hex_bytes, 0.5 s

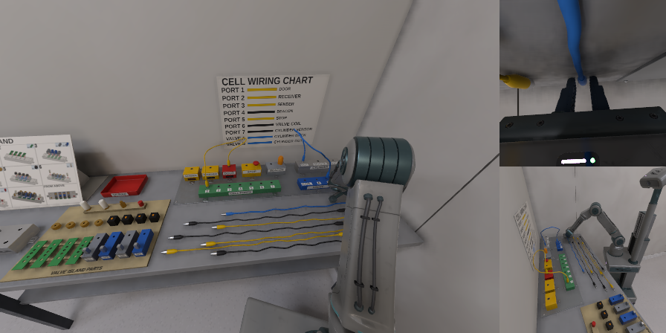R 524 563 497, 81 58 10, -11 -1 99, 20. Base. Head 14 37. Camera 579, 0 61 79, 100 0 0

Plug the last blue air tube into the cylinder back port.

800800800800800800FFF800800800800800
